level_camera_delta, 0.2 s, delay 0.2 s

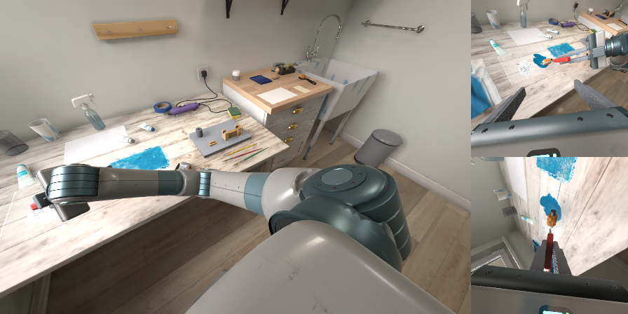R -534 424 228, -80 58 17, 39 71 -59, 17. L -609 365 42, 15 63 76, 95 -30 6, 128. Base. Camera 550, 0 72 69, 100 0 0

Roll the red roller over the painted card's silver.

R477533534500500500483 L500500500500500500500 B500500500
